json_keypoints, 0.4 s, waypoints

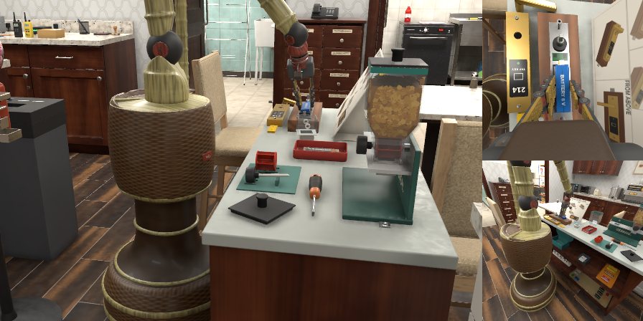R 462 286 844, 2 40 -92, 95 29 14, 31. Base. Camera 1109 -1417 1241, -45 83 -33, 88 48 0
{"arm": {"points": [459.9, 237.7, 954.3, 437.7, 278.5, 840.7, 486.1, 293.3, 848.0]}, "base": [0.0, 0.0, 0.000]}

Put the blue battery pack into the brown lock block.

{"arm": {"points": [462.6, 244.7, 952.9, 449.5, 284.4, 840.0, 468.5, 290.4, 841.7]}, "base": [0.0, -0.1, 0.000]}
